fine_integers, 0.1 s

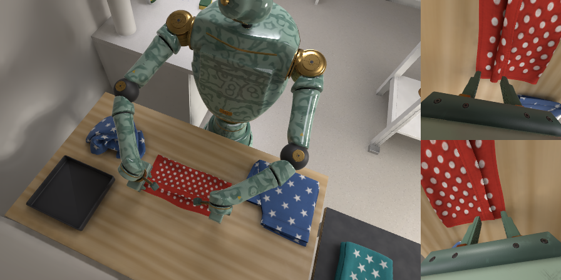R 536 -201 34, -15 0 -99, 99 0 -15, 44. L 525 128 32, -16 1 -99, -99 0 16, 44. Base. Camera 827 155 1090, -48 -15 -86, -38 92 5
53622,-20077,3440,-21486,-21399,1618,4391,52532,12833,3174,21397,-21442,-1745,4389,0,0,0

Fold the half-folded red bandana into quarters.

55331,-20229,4666,-22004,-21911,634,4992,54225,13013,4406,21887,-21922,-662,4989,-9,8,0
